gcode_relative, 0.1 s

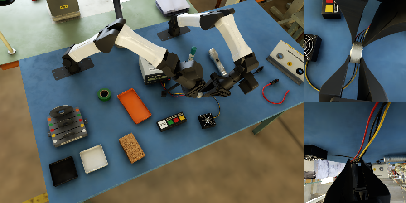R 487 131 49, 29 67 -68, -95 31 -10, 20. L 500 173 50, -11 -62 -78, -96 26 -7, 23. Camera 837 -362 914, -41 30 -86, 49 87 7

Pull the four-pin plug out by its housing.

T1 G91 G1 X3.7 Y0.4 Z0.0 A-0.3 B0.8 C3.0 S9.9
T2 G91 G1 X2.3 Y1.3 Z-0.3 A0.0 B-0.2 C0.5 S12.5
